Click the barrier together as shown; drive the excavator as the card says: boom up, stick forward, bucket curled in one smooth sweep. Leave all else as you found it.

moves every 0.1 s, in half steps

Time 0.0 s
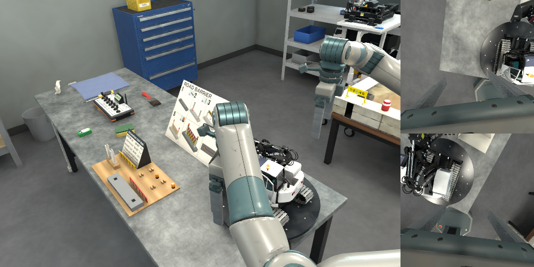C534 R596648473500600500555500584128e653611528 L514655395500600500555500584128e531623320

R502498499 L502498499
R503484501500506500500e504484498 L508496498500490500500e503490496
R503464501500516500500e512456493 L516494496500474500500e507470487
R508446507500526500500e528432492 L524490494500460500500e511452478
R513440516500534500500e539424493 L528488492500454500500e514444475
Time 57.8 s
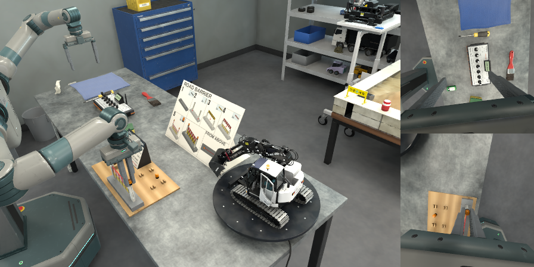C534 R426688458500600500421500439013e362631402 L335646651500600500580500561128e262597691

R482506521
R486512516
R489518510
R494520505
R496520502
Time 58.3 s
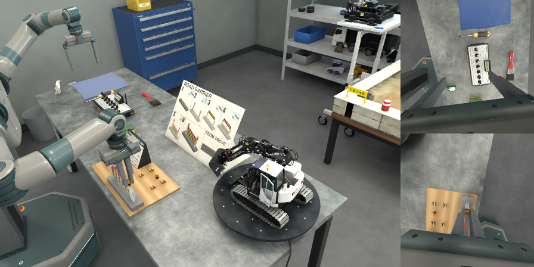C534 R424691461500600500421500439013e363632402 L335646651500600500580500561128e262597691

R498516501
R498510501
hold
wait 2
R500498500
hold
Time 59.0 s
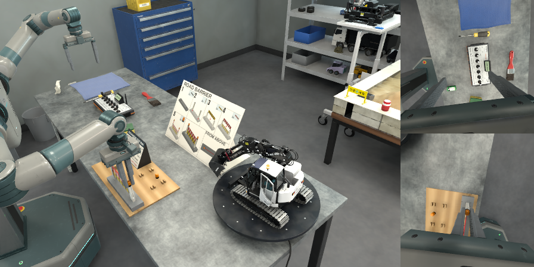C534 R424693461500600500421500439013e363632402 L335646652500600500580500561128e262597691

hold
hold
hold
R497498499499500498514
hold
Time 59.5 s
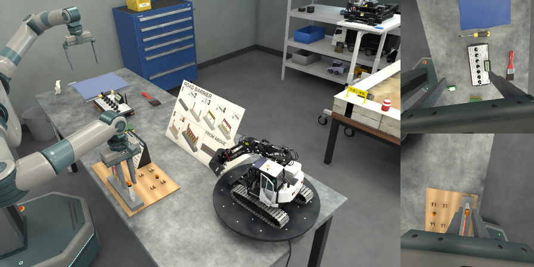C534 R424693461500600500421500439027e363632402 L335646651500600500580500561128e262597691

hold
R498498501
R498492501
R498472501501500502500
R500454509
R516448539
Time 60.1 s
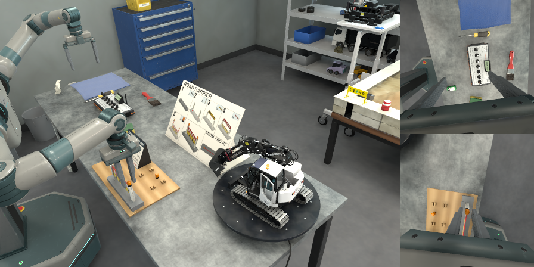C534 R424690461500600500421500439027e363631402 L335646651500600500580500561128e262597691

R533458575
R549476605
R555490618
R557496621e582470595
R555502618
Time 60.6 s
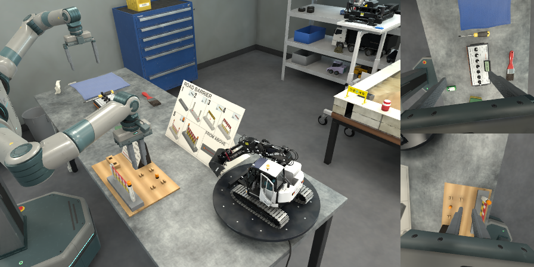C534 R434685480499600500421499439027e378626417 L336647652500600500580500561128e262597691

R550520607501500497500
R542546589
R527584556
R511608526
R501608506
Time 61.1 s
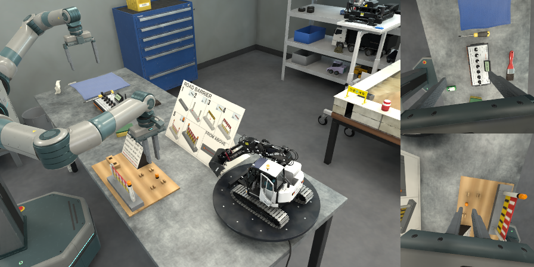C534 R442696497500600500421499439027e388627431 L335647652500600500580500561128e262597691

R497588499
R497552499
hold
hold
hold
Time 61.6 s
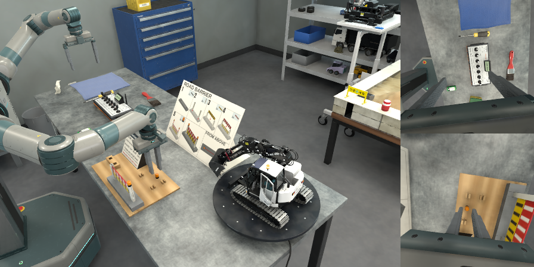C534 R442708497500600500421500439027e388632431 L335646652500600500580500561128e262597691

R499502498
R500516500
R500532500
R498544501
R498544501
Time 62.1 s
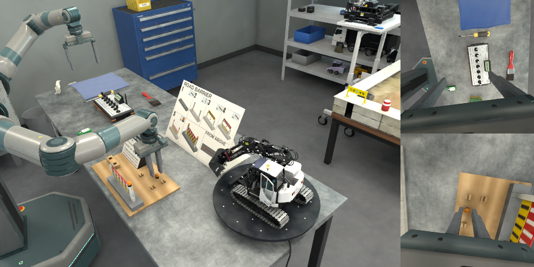C534 R442713497500600500421500439027e389634431 L335646652500600500580500561128e262597691

R498532501e504506507
hold
hold
hold
hold
R499496498500500500472
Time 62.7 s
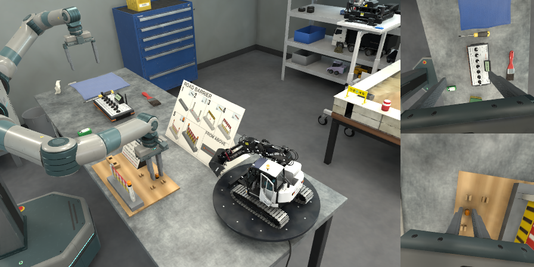C534 R442717497500600500421500439027e389634432 L335646652500600500580500561128e262597691

hold
hold
hold
R498494501
R498474501
R498448501
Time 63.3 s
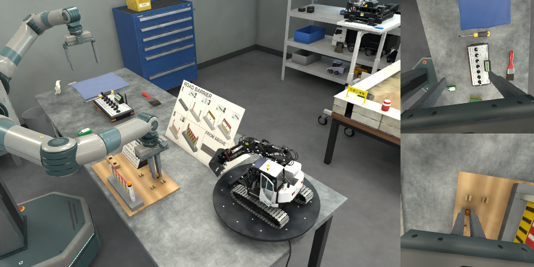C534 R442716497500600500421500439014e389634432 L335646651500600500580500561128e262597691

R497414499
R496390500
R497376499
R493374499
R470390495
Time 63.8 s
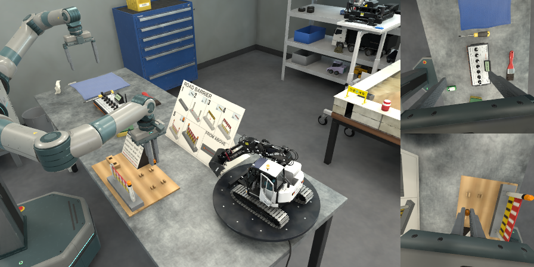C534 R442695497500600501421501439014e388627430 L335646651500600500580500561128e262597691

R443410491e481468476
R410444484e468480456
R390472479
R375492478
R372500477
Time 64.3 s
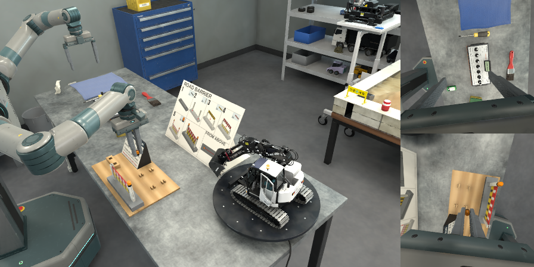C534 R425683494501600500421501439014e381624421 L335646651500600500580500561128e262597691

R371502478
R375508478
R403520483
R435534489
R468530494
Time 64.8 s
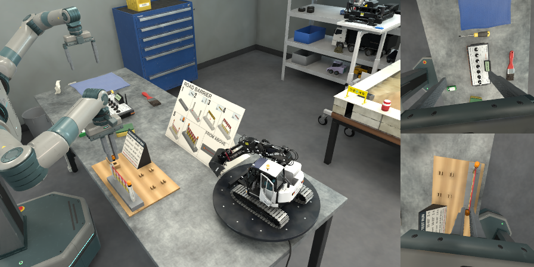C534 R403685490501600500421501439014e372627411 L335646651500600500580500561128e262597691

R486518499
hold
hold
hold
hold
R491500509
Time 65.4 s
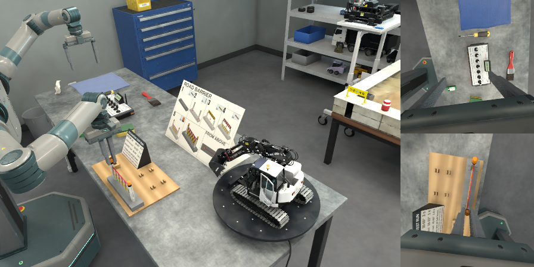C534 R401688490500600500421500439014e372628410 L335646651500600500580500561128e262597691

R484502517
R483508520
R486514516
R491518509e505496506
R496518505
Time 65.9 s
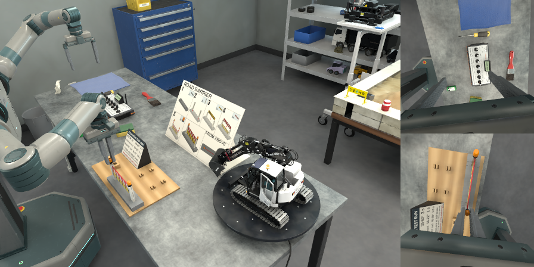C534 R399690493500600500421500439014e373628412 L335646652500600500580500561128e262597691

R498518501
R498518501
hold
hold
hold
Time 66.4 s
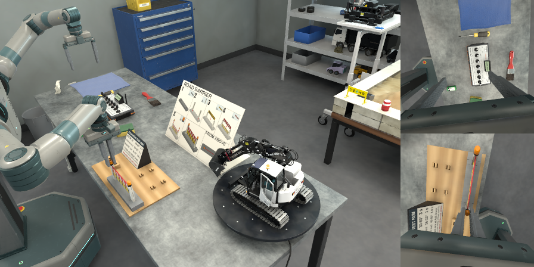C534 R399693493500600500421500439014e373628412 L335646652500600500580500561128e262597691

hold
R500498500
hold
hold
R497500499
hold
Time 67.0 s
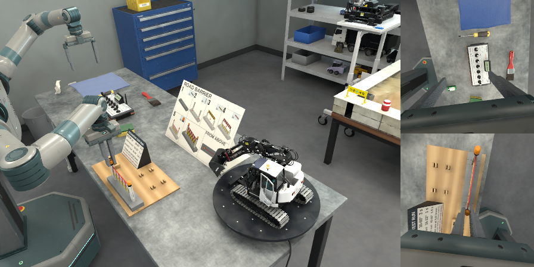C534 R399693493500600500421500439014e373628412 L335646652500600500580500561128e262597691

R497500499502500499540 L497498499500500500460
R497500499500500500540 L497498499500500500460
R500498500500500500538 L497498499500500500460
L498498501500500500460
L498500501500500500460
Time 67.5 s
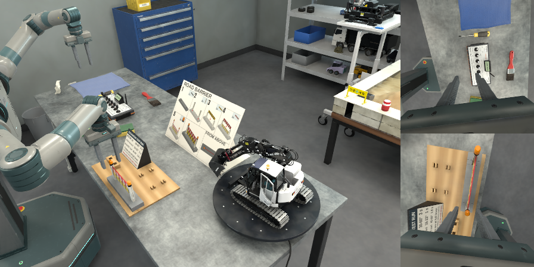C534 R399693493500600500421500439054e373628412 L335646652500600500580500561040e262597691

R497498499 L498500501500500500470
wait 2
L497498499
hold
R498496501 L502500504
R497486499 L516504518
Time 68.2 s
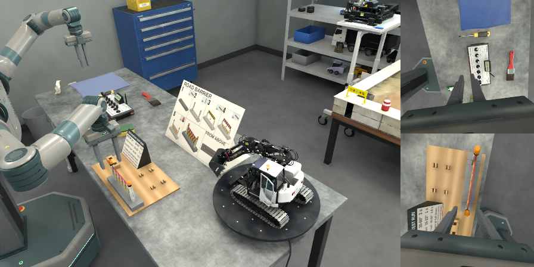C534 R399693493500600500421500439060e373628412 L335646652500600500580500561020e262597691

R497472499 L532512535
R496450497 L549532554
R494434497 L557554561
R485422490 L549580555
R475418484 L538600541501502497500e519544510
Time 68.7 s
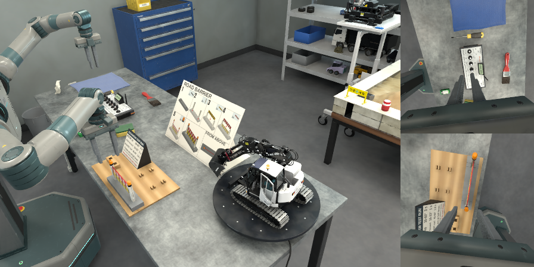C534 R398683492500600500421500439060e373626411 L345654661499600499580501561020e267602692

R467418477 L519612524
R464420474 L507618510
R464424474 L499620503
R466430475 L498618501
R471442479 L498604501
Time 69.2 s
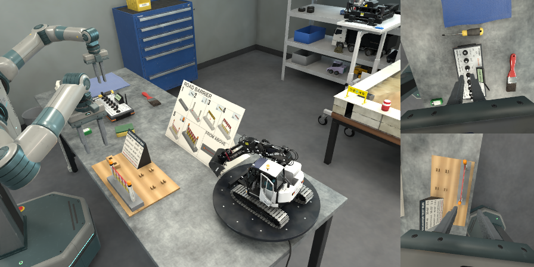C534 R392667487501600501421501439060e369623408 L348679664500600500580500560020e268613695

R477456483 L498582501e509536504
R485472490 L497548499e505518502
L497522499500500500500
hold
hold
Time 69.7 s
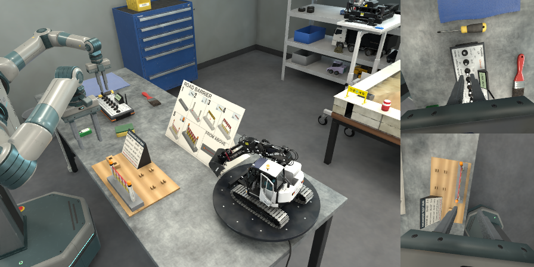C534 R389661485500600500421500439060e368622407 L348690664500600500580500560020e269617696

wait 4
L497496499
hold
hold
hold
L498502501
L498516501
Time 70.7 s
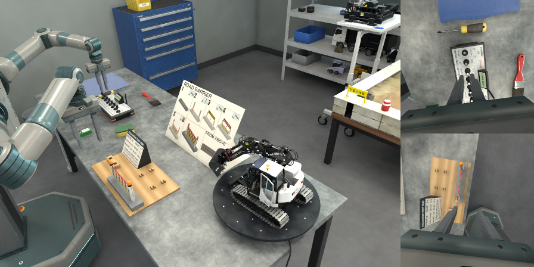C534 R389661485500600500421500439060e368622408 L348690664500600500580500560020e268617696

L498534501
L498548501
L498552501
L498550501
L501542502
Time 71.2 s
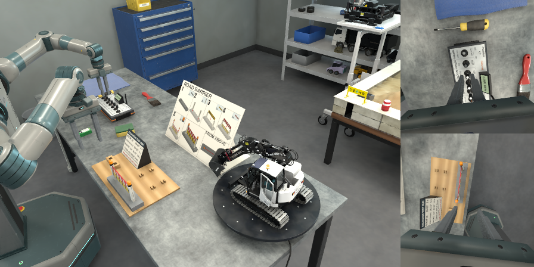C534 R389661485500600500421500439060e368622408 L348698664500600500580500560020e269621696

L508528507
L516514514
L520504517
L519500515
L512498510
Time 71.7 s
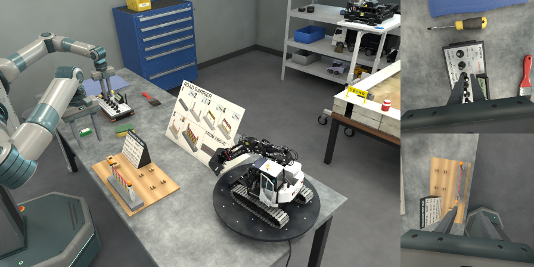C534 R389661485500600500421500439060e368622408 L351702667500600500580500560020e271624696

L507498505
L504498503
hold
hold
hold
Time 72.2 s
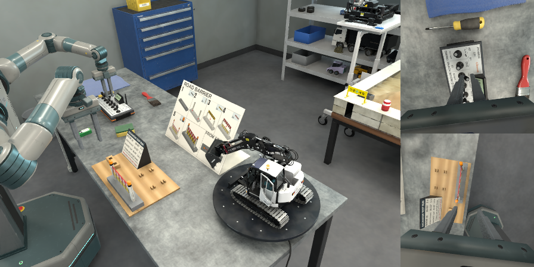C534 R389661485500600500421500439060e368622408 L352702667500600500580500560020e272624696

hold
hold
hold
hold
hold
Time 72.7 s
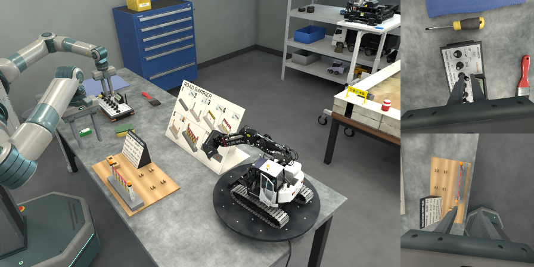C534 R389661485500600500421500439060e368622408 L352702667500600500580500560020e272624696

hold
hold
hold
hold
hold
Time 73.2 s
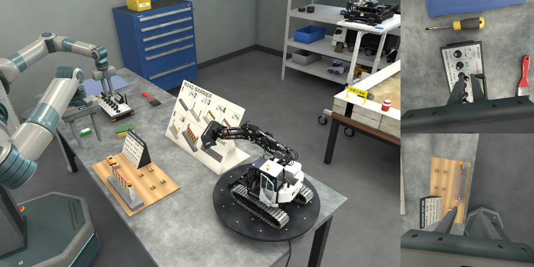C534 R389661485500600500421500439060e368622408 L352702667500600500580500560020e272624696

hold
hold
hold
hold
hold
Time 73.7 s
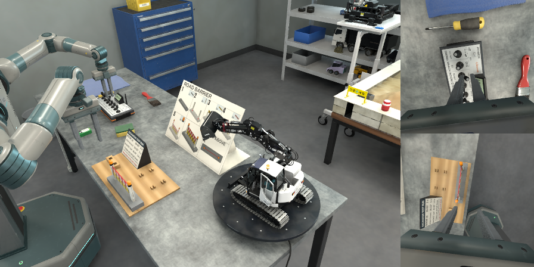C534 R389661485500600500421500439060e368622408 L352702667500600500580500560020e272624696

hold
hold
hold
hold
L497498499
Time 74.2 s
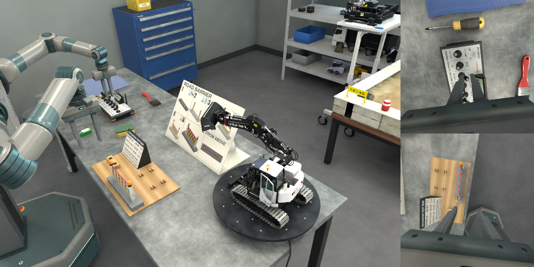C534 R389661485500600500421500439060e368622408 L352702667500600500580500560020e272624696

L493498495
L486498491
L478498484
L473500483e486492503
L479500486e492496502
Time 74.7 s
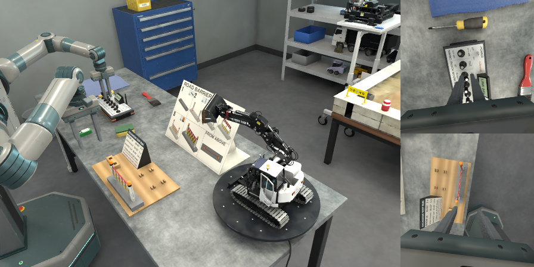C534 R389661485500600500421500439060e368622408 L349702665500600500580500560020e270623696

Le496494500
Re502496504
L497498499
hold
hold
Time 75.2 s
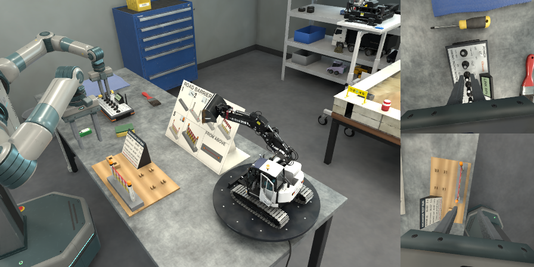C534 R389661485500600500421500439060e368622408 L348702664500600500580500560020e270622696

hold
L508500485
L520498469
L530498457
L532498458
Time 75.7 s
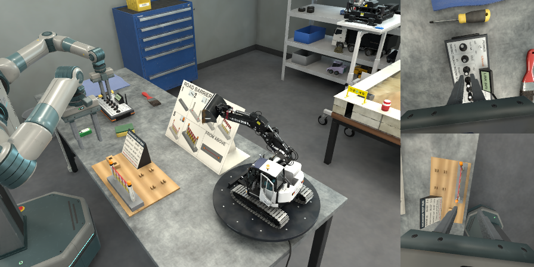C534 R389661485500600500421500439060e368622408 L351702660500600500580500560020e274622695

L531498477
L529498496
L523498510
L518500513
L512500510
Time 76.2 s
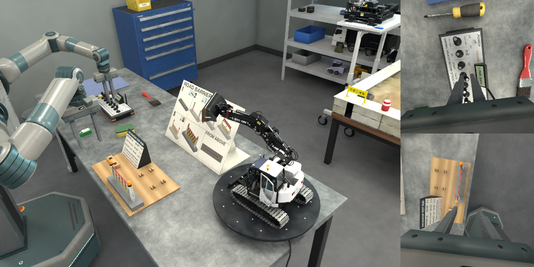C534 R389661485500600500421500439060e368622408 L357702659500600500580500560020e279622693

L506498508
hold
hold
hold
hold
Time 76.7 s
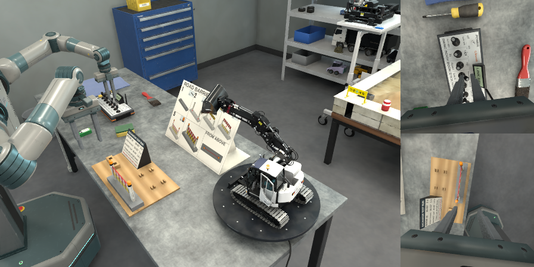C534 R389661485500600500421500439060e368622407 L357702660500600500580500560020e280622693

L494498497
L486500491
L478500484
L475500479
L489500470
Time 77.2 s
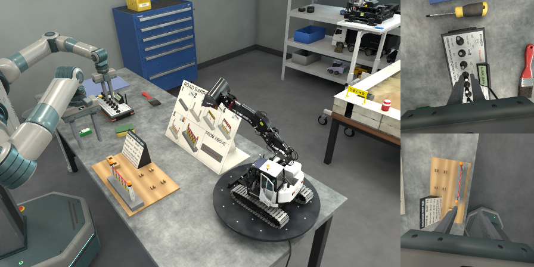C534 R389661485500600500421500439060e368622408 L354702657500600500580500560020e278622693

L507498462
L524498456500502500500
L529498456
L511498460
L490498469
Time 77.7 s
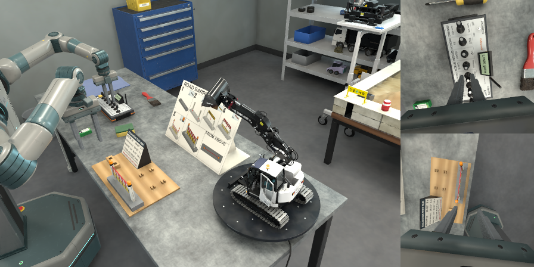C534 R389661485500600500421500439060e368622408 L358702649500600500581500559020e285622691

L477498478
L479498486
L485498490
L490498494
hold
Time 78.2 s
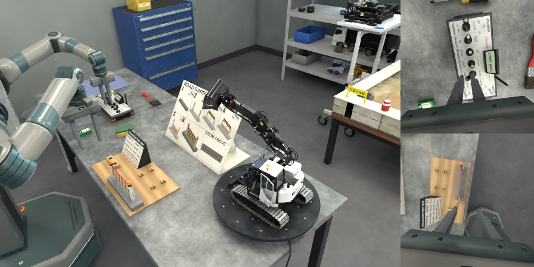C534 R389661485500600500421500439060e368622407 L355702646500600500581500559020e284622691

hold
hold
hold
hold
hold
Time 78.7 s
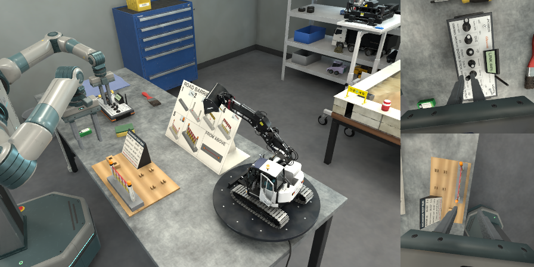C534 R389661485500600500421500439060e368622407 L355702646500600500581500559020e284622691

hold
hold
hold
hold
hold
